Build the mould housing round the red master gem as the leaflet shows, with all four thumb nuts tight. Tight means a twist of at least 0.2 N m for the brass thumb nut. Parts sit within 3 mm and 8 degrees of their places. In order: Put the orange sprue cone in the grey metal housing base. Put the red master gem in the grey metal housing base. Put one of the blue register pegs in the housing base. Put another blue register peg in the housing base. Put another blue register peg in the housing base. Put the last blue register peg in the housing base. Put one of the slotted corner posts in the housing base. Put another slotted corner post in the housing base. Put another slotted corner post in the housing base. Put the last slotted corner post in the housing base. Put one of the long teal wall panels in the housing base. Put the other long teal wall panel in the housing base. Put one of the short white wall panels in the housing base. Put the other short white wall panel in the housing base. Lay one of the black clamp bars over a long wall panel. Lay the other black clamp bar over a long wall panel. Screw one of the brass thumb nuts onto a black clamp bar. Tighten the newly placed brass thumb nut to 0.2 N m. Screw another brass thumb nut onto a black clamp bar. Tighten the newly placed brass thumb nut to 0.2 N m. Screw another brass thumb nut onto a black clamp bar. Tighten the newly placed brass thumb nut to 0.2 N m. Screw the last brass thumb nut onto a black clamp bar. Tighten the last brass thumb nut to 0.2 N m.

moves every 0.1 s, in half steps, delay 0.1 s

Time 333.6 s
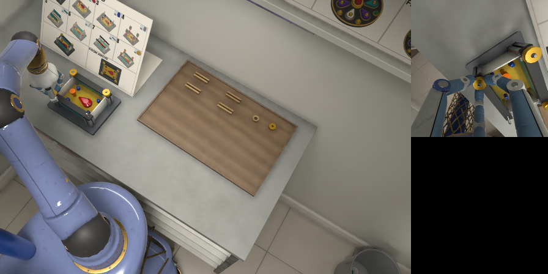C565 R398784417501600499598499480020t500482646i516509645m484508646e409683347

R500498500502608500500
R502498500500608498500
R502498500500608498500
R500498500500600500500
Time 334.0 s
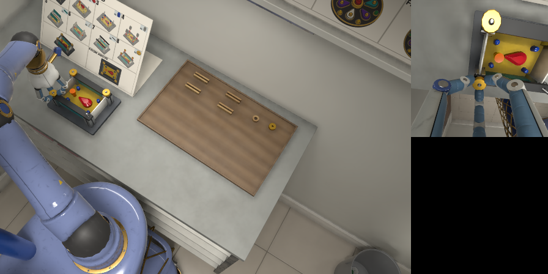C565 R398784417501600499552499415020t500482646i516509645m484508646e403685345

R502498500500562500500e479514493
R502498500500520498500
hold
R502498500500500500500
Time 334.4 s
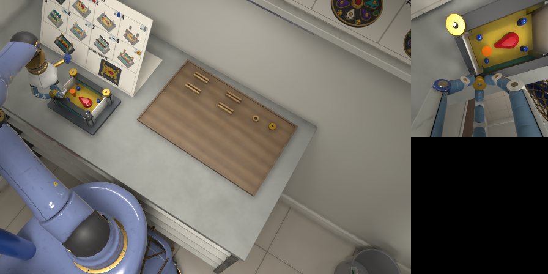C565 R398784417501600499516499401020t500482646i516509645m484509646e399688343

Rt500510495i489494494m513492493
Rt500503499i496498498m504497498
Rt500499500i501500500m499500500
R502496500500494500500t500499500i501500500m499500500
R500494500500486500500t500498500i501501500m499501500
R500494500500470500500t500498500i502501500m499501500
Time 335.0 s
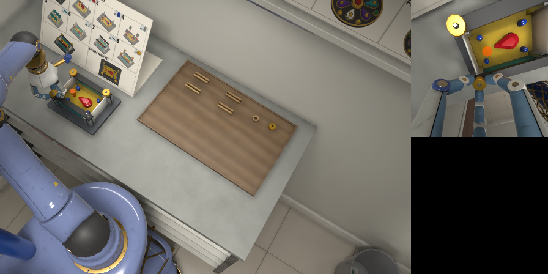C565 R398784417501600499518499402024t500480646i517510646m482510647e399687343

R500492498500452500500t500495500i505503500m496503499
R500494500500428500500t500495500m495503499
R500498500500406500500t500496500m496503500
R500500500498396500500i502501501
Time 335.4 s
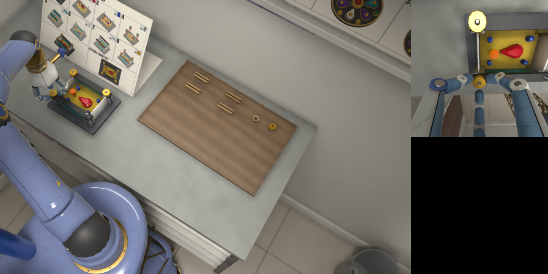C565 R398782417501600499545499410031t500476646i520512646m480511646e402685344

R502500498498394500500
R500498500500394502500t500499500
R500498500500394502500
R500500500498394500500
